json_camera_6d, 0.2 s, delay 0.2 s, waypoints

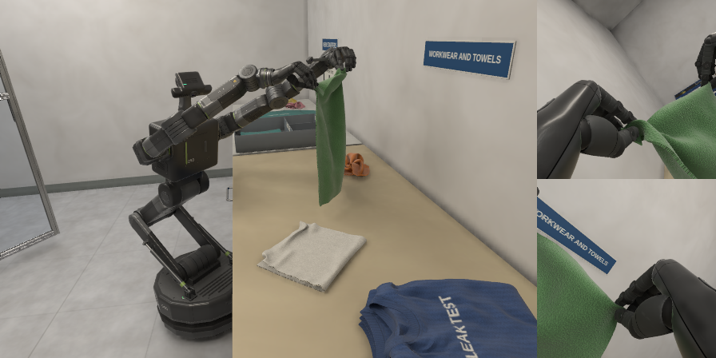R 151 -317 1208, 81 59 -3, 50 -71 -49, 0, tips 17 40 124, 22 53 127, 3 49 125, -13 47 122, -28 49 109. L 282 -414 1351, 13 84 -53, -1 54 84, 0, tips 19 -43 123, 23 -58 128, 2 -48 126, -12 -47 122, -28 -49 109. Base. Camera 1458, -6 -93 -37
{"right": {"position": [0.151, -0.317, 1.208], "rotation": [0.309, -0.376, 0.874, 0.504, -0.714, -0.485], "gripper": 0.000, "thumb": [0.017, 0.040, 0.124], "index": [0.022, 0.053, 0.127], "middle": [0.003, 0.049, 0.125], "ring": [-0.013, 0.047, 0.122], "little": [-0.028, 0.049, 0.109]}, "left": {"position": [0.282, -0.414, 1.351], "rotation": [-0.992, 0.101, -0.081, -0.014, 0.540, 0.841], "gripper": 0.000, "thumb": [0.019, -0.043, 0.123], "index": [0.023, -0.058, 0.128], "middle": [0.002, -0.048, 0.126], "ring": [-0.012, -0.047, 0.122], "little": [-0.028, -0.049, 0.109]}, "base": [0.000, 0.000, 0.000]}

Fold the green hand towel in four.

{"right": {"position": [0.156, -0.315, 1.203], "rotation": [0.310, -0.376, 0.874, 0.497, -0.719, -0.485], "gripper": 0.000, "thumb": [0.020, 0.072, 0.107], "index": [0.019, 0.030, 0.116], "middle": [0.005, 0.041, 0.120], "ring": [-0.013, 0.048, 0.122], "little": [-0.028, 0.049, 0.109]}, "left": {"position": [0.284, -0.411, 1.349], "rotation": [-0.991, 0.104, -0.083, -0.014, 0.538, 0.843], "gripper": 0.000, "thumb": [0.020, -0.073, 0.107], "index": [0.019, -0.031, 0.115], "middle": [0.004, -0.039, 0.121], "ring": [-0.012, -0.048, 0.122], "little": [-0.028, -0.050, 0.109]}, "base": [0.000, 0.000, 0.000]}
